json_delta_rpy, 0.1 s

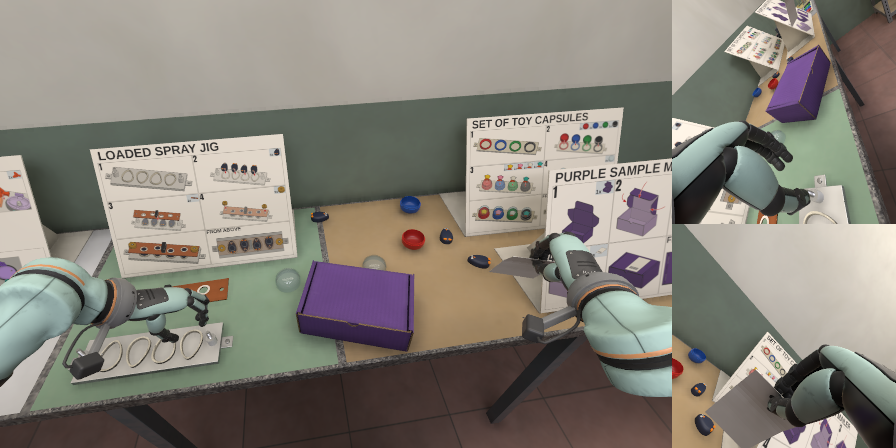R 497 -240 1029, 60 -1 -80, 80 -1 60, 0, tips 13 34 103, 17 43 105, 4 43 104. L 357 303 932, 3 -2 -100, -77 64 -4, 33, tips 13 -17 105, 18 -62 105, 3 -62 105. Base. Camera 127 13 1407, 73 12 -67, 15 -99 -1

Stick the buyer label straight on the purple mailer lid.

{"right": {"position": {"x": 1.8, "y": 21.7, "z": -2.2}}, "left": {"position": {"x": 0.1, "y": 0.3, "z": -0.1}, "grip": 0.40}}
